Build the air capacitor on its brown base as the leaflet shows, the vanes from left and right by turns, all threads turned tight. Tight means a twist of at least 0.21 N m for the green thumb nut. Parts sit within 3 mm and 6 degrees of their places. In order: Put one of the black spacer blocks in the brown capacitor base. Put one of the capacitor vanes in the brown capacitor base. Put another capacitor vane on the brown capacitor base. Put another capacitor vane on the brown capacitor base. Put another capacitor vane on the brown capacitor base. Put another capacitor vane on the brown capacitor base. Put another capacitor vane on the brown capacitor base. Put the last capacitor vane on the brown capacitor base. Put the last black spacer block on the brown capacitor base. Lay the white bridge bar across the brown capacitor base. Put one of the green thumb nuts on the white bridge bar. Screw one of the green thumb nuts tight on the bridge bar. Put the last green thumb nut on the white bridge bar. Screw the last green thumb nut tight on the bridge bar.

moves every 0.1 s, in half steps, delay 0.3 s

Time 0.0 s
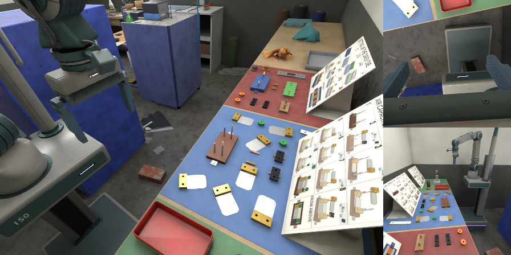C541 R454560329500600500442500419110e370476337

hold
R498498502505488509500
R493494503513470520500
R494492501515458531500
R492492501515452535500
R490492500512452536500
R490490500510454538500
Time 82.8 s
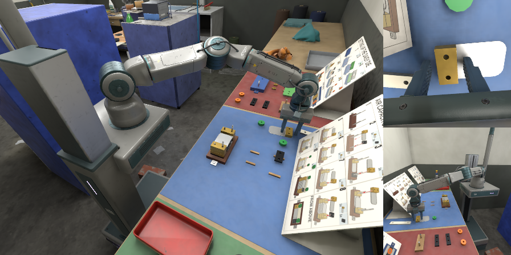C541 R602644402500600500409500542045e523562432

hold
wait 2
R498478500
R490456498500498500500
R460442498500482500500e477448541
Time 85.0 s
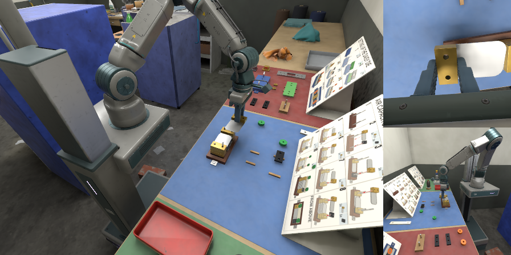C541 R541616397502600494448496415028e487508449

hold
hold
hold
R500500500500498500500
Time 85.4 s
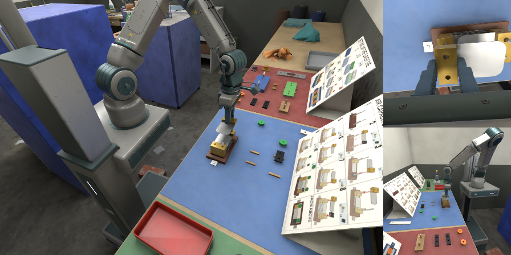C541 R533618396502600494451495413028e483504448

R500506500
R500510500
R500510500
R500510502
R500510500
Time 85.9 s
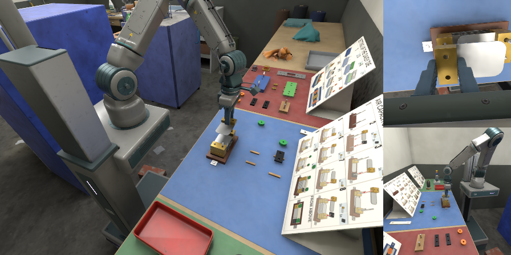C541 R533619396501600494452495413028e484504447

R500510500
R500510502
R500510502
R500510502
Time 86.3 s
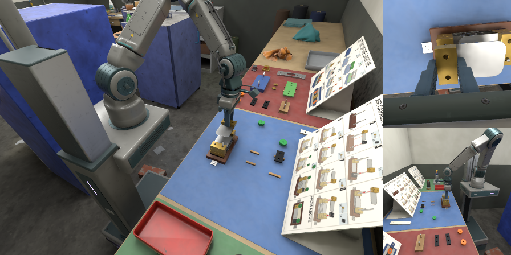C541 R533621396501600494452495413028e485505447

R500510502
R500512502
R500512502
R500512502504500501500
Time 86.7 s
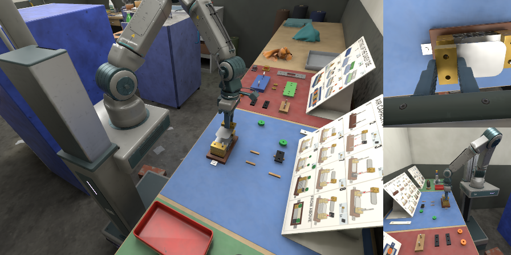C541 R533624396502600494451495413028e487506447

R500510500508500501500
R500510500510500502500
R500510498508500501500
R500508498
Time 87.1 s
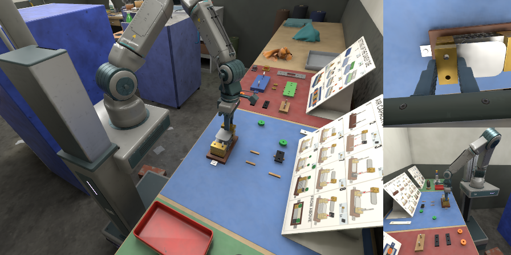C541 R533626396501600494451496413028e489507446

R500510500
hold
hold
R500498500
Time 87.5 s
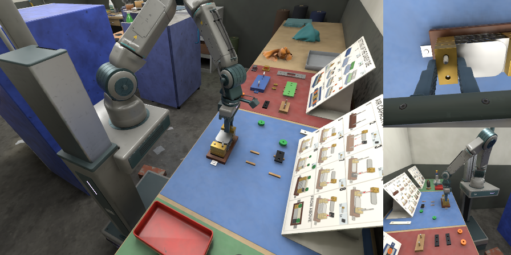C541 R533629396501600500451500413028e492508443

hold
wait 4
R500500500500500500514
hold
hold
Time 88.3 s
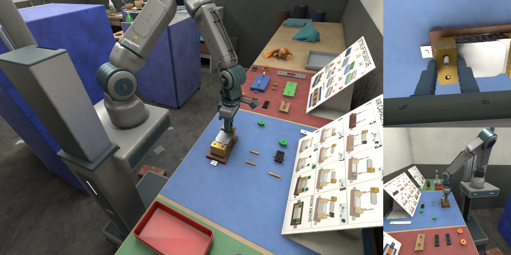C541 R533629396501600500451500413028e492508443

hold
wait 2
R505478497
R514458490500496500500
R541462474500482500500
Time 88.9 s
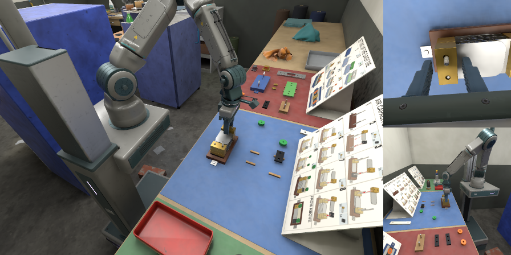C541 R533629396501600500451500413042e492508443

R563482459500464502503
R570504456500446502500
R563516461500432500500e547526457
R558522465500426500500
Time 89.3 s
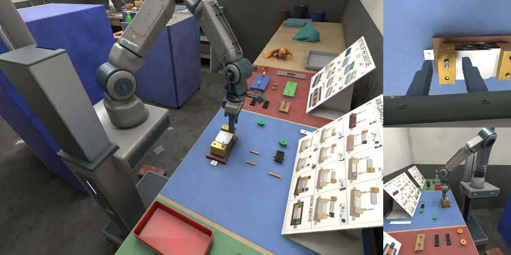C541 R539623392501600500459500409043e491506441

R558524465500426500500
R559522463500428500500
R556522464498428500500
R558522467498428500500
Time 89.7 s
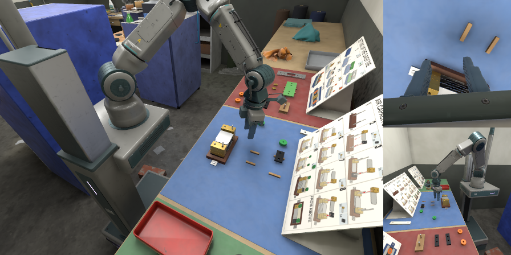C541 R553626384499600500508500400045e501512432

R558524465500426500500
R559524463500428500500e534538451
R559522463500432498500e532542454
R554520468500454498500
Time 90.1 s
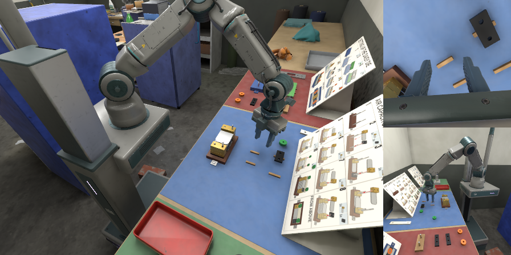C541 R565631377499600500558500419045e509518421

R545518473500476500500
R527510486
R509504495
hold
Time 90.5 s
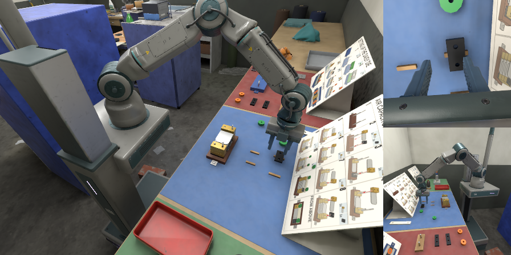C541 R577636369499600500586501449045e516527411

hold
R500512500500500498500
R498524500
R498528500
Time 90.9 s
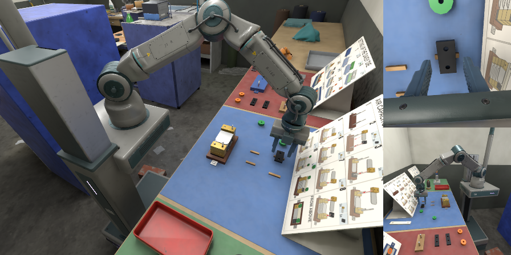C541 R579637368499600500587501451045e518530408

R500524500
R500514502
hold
hold
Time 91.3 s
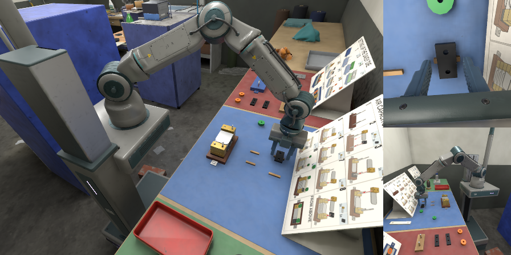C541 R579641368500600500587500451045e519532408

R500498500500500500470
hold
hold
hold
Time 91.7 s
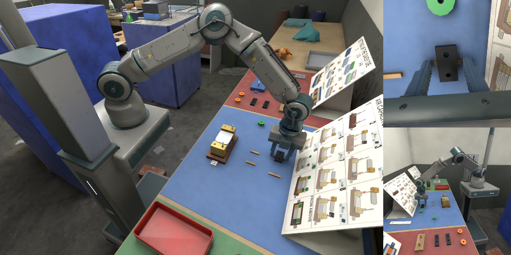C541 R579642368500600500587500451043e519533407

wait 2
R498478500
R490456500500504500500
R463446504500520500500
R434452508502540500500
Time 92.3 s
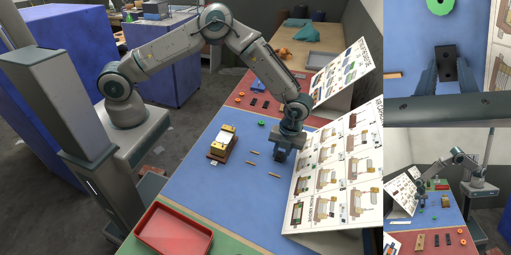C541 R579642368500600500587500451027e519533407

R424458508504558501500e461440530
R424464508506566501500e465450531
R426470508506570501500
R428470509504570499500
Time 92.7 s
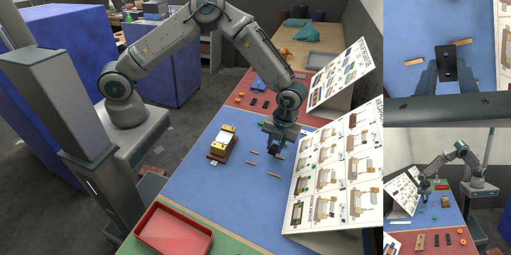C541 R570632369500600501575500434027e514523410

R428470507504570499500
R428470507504570499500
R428472507504570499500
R426472507504570499500e455462527
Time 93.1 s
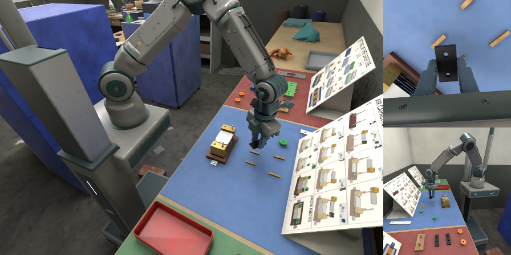C541 R554625371503600504533502406027e506512416

R424476506503570496500e453466527
R424482508503566496500e452466523
R428490507502548498500
R434500506500528500500
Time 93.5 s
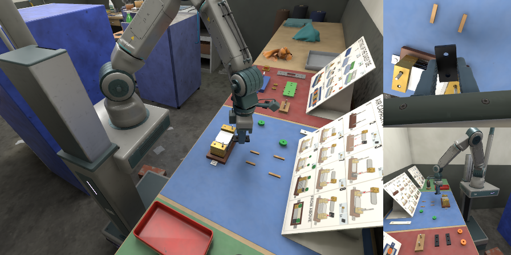C541 R538619372506600504481505402027e496502421

R449508504500512500500
R465510503500504500500
R482506499
R496502501
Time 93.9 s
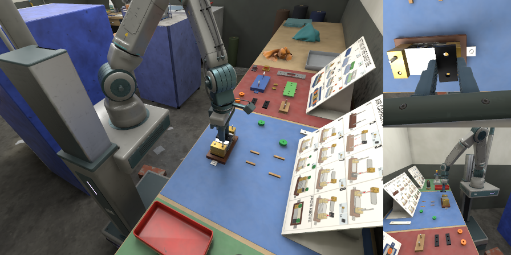C541 R524617373509600502452506412027e487496424

hold
hold
hold
R500504500
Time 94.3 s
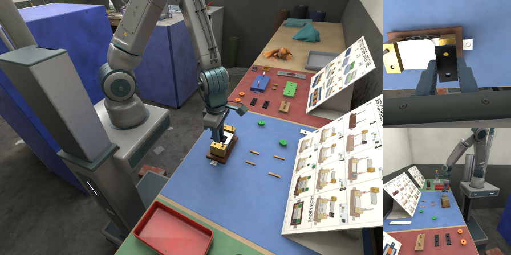C541 R520618374509600502451507413027e485494422

R500510500
R500512502
R498512502
R498510500
R500510500
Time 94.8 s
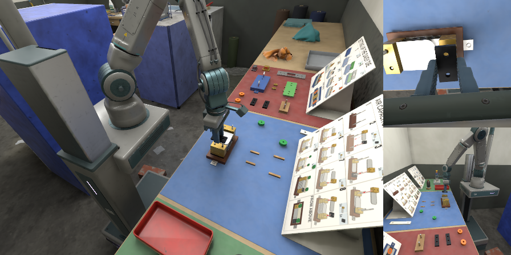C541 R520620374509600502452507413027e486495422

R500512500
R498512500
R498512500
R498512500
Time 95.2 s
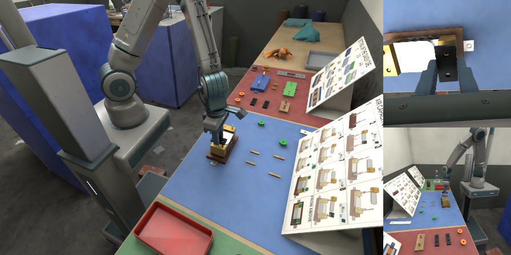C541 R520622374509600502452507413027e487496422

R498512502
R498510502
R498510502499500506500
R500510502498500514500
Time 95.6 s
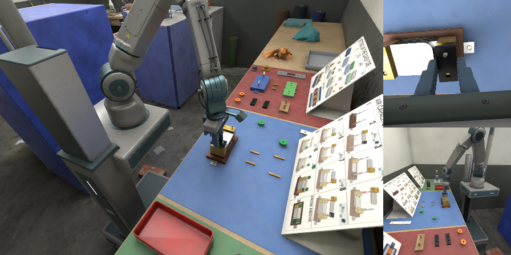C541 R520625373510600502452507413027e489497421

R500510502495500517500
R500508500496500514500
R500506500
R500504500
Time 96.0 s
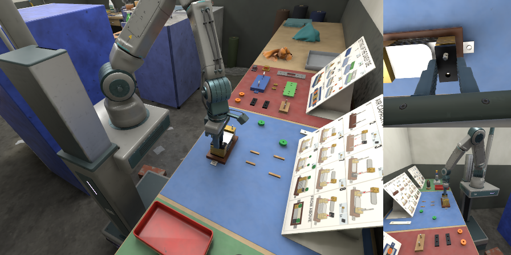C541 R520627374503600501451502413027e492500423

hold
hold
R500502500500500500515
hold
hold
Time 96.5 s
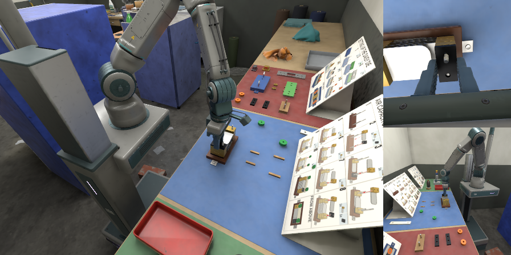C541 R520628374499600500451499413027e495503426

hold
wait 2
R500478500
R506456503500500498500
R534452517499500496500e473488530
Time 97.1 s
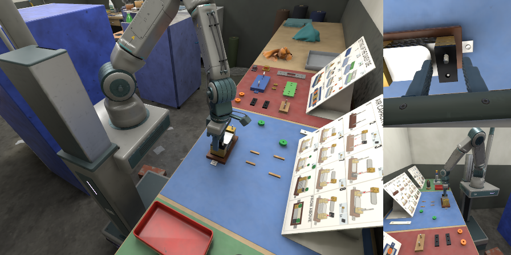C541 R520628374499600500451499413042e495503426

R568462531497500495497
R594480543495502493497
R604494545494504489500
R608502547492504487500
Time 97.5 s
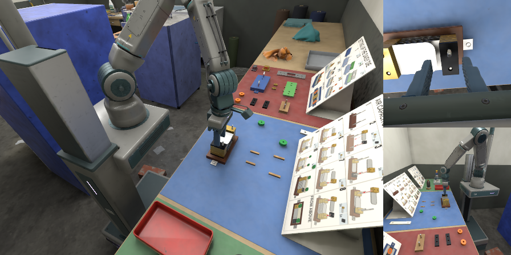C541 R523621375501600500451500413042e491500429

R610504550492504487500
R608502549494504487500e522546542
R608502547494502487500
R608502545492502487500
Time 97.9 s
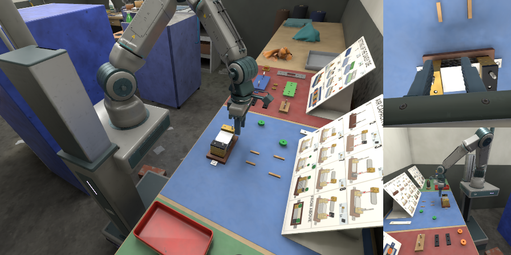C541 R544619384507600495449499414039e493506438

R610502548492504487500
R611504544492504485500
R611508540492504485500
R611514530492504487500e539576512
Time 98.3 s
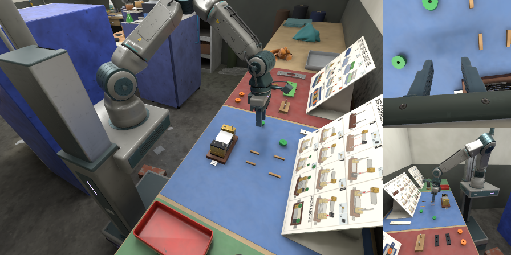C541 R567619395516598489447499415039e498517446

R612520520492502487500e544584503
R612528508494502489500
R610536493495502491500
R603546476497502493500
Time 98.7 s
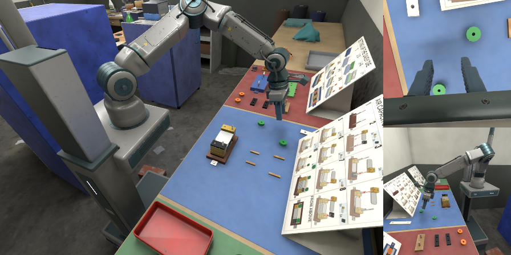C541 R591621403524595483444499417039e505531451

R591550464
R566542464
R543530472
R523514485
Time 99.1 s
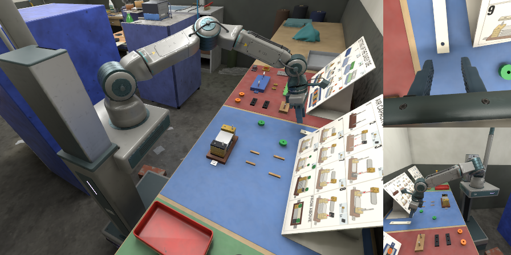C541 R614629403529593478443499418039e517550443

hold
hold
hold
R498518498
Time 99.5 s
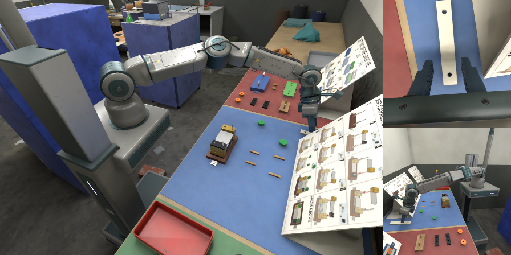C541 R624636398530593478442499418039e523562430

R498534498
R499540496
R500532498
R500518500
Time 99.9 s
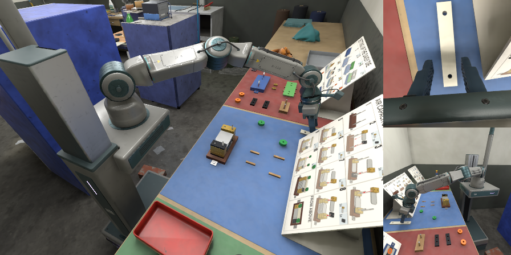C541 R624637397530593478443500418039e523562430

R500506500
hold
R498500500500498500472
hold
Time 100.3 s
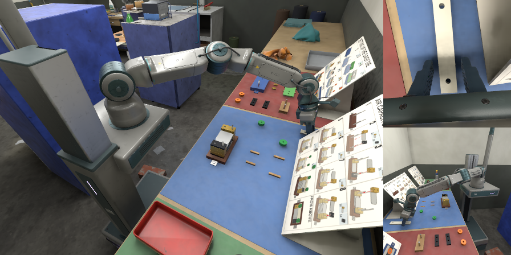C541 R624643397530593478442500418039e524566429

hold
hold
hold
hold
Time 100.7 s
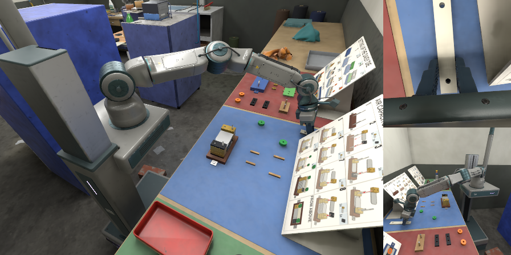C541 R624644397531593479443500418023e524566430

R498478502
R491454505e488470522
R465436519
R436432532
R416432545
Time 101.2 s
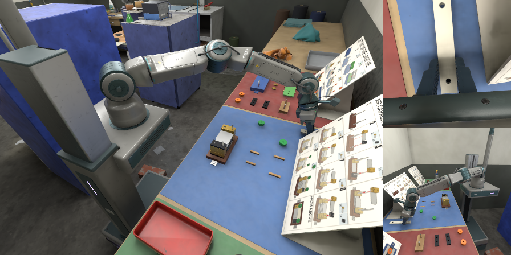C541 R624641397530593479443500418023e524565430

R406438546500504500500
R401444539500516500500
R398450528502532502500e429452576
R400458515502550502500e436478571
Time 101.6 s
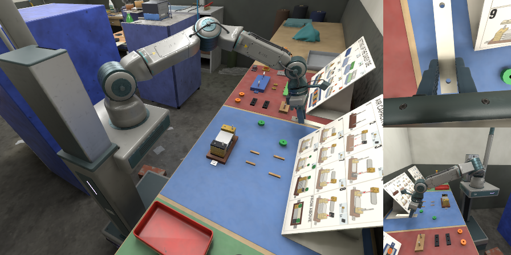C541 R610627404531593479443500418023e515548444

R402468503502564500500e444492562
R401478488502570498500e453500551
R401484476504572499500e461504542
R402492468504572499500
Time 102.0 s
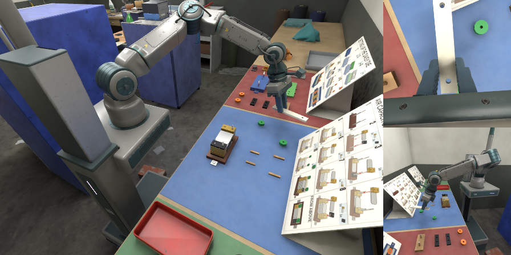C541 R589617409525593473423501436023e501536460

R403498462502572500500
R403500458502572500500
R405500459502570498500e489514517
R405500459500570498500
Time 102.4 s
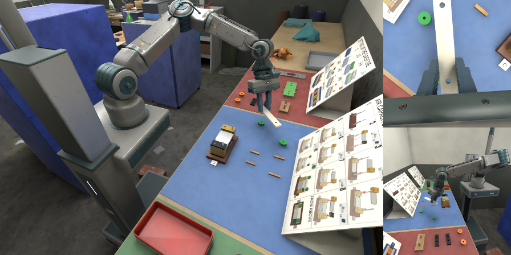C541 R568614404510594466402504483023e492536469

R405500459500566498500
R417502464500546498500
R432506469500526500500
R453508478
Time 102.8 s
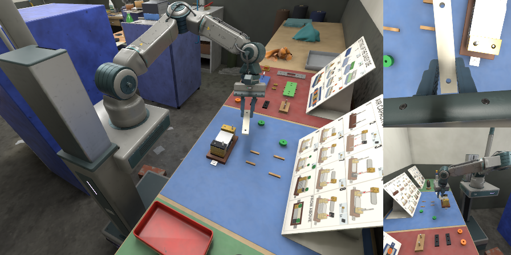C541 R548614396494594467406505533023e489538473

R470510485
R483508493
R494502497
Re502508502
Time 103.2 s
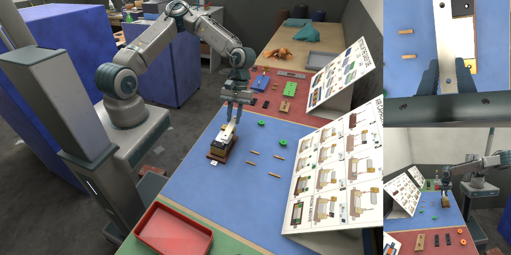C541 R535616390489594469413506549023e488537473

hold
hold
R500500500
R500504498
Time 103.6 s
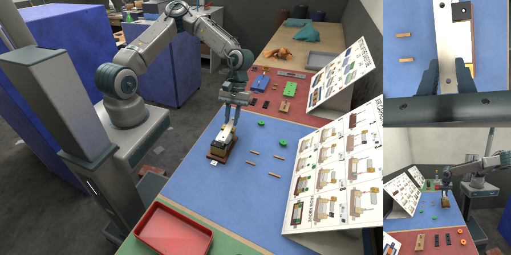C541 R534616389488594468413506549023e487537474

R500510498
R498512498500502500500
R498510498
R500510498
R500512498
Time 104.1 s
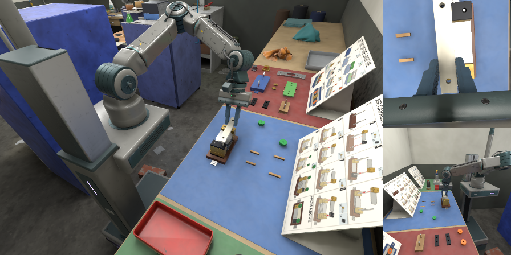C541 R534617389488594468413506549023e488538474

R500512500
R500512500
R498510500
R498510500
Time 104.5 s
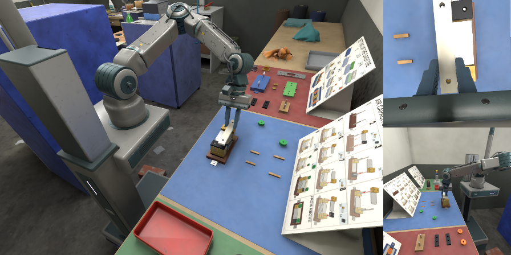C541 R534620389488594468413506549023e489539473

R498510500
R498510500
R500508500499500504500
R500508500499500508500
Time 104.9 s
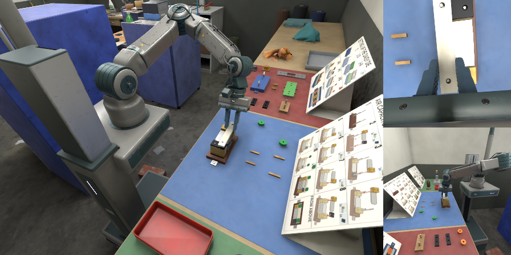C541 R534622389488594468413506549023e489540473

R500508500499500508500
R500508500499500508500
R502506500499500506500
R502504500499500504500
